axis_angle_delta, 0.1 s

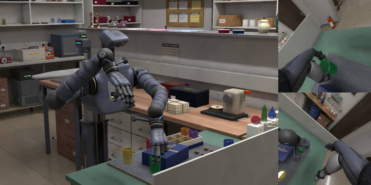R 549 -308 356, 0 0 -100, 100 0 0, 96, tips 15 -12 123, 21 106 124, 4 106 125, -13 107 122, -28 104 102. L 650 -215 92, 0 0 -100, -79 61 0, 45, tips 15 -15 125, 24 -75 125, 7 -75 125, -10 -40 63, -21 -40 57. Base. Camera 1796 -1343 737, -73 66 -21, 67 74 -1

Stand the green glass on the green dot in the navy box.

right position: 0.0 0.0 0.0
left position: -0.5 0.8 3.5; rotation: 0.50 -0.03 -0.87 0.1; gripper: 3.0; thumb: 0.1 -1.2 -0.1; index: 0.0 0.7 -0.1; middle: 0.0 0.7 -0.1; ring: 0.0 0.0 -0.2; little: 0.1 -0.1 -0.2
base: 0.0 0.0 0.0
